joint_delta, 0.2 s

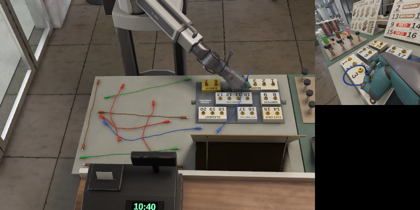R joints -51 68 64 48 -31 2, 363 567 40, -46 54 -71, 83 54 -13, 0, tips 18 37 104, 20 57 103, 7 32 70, -8 29 64, -17 31 56. Torso joints 696. Base. Camera 1724 432 1484, -63 -15 -76, -13 99 -9

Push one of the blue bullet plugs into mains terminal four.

R498491505510507488501t503526481i505479482m500500500r500500499l500500501 B500500500
